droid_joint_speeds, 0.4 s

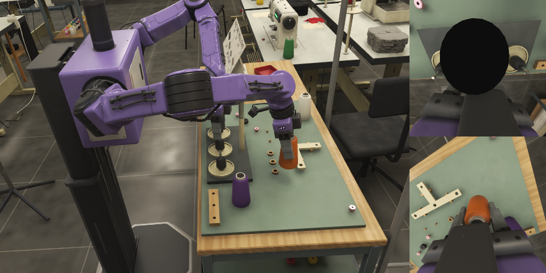R joints 117 33 52 94 79 75 -128, 574 -176 952, 20 -6 -98, -31 -95 0, 51. L joints 113 18 62 116 81 73 -126, 373 10 912, 1 -1 -100, -27 -96 1, 54. Torso joints 757. Base. Camera 343 -995 1589, -2 82 -57, 100 -3 -8

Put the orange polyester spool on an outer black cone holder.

[0.32, 0.10, 0.10, 0.78, -0.07, 0.08, 0.29, 0.57, 0.28, 0.67, -0.27, 0.32, -0.15, -0.01, -0.11, 0.36, 0.000, 0.000, 0.000, 0.000]
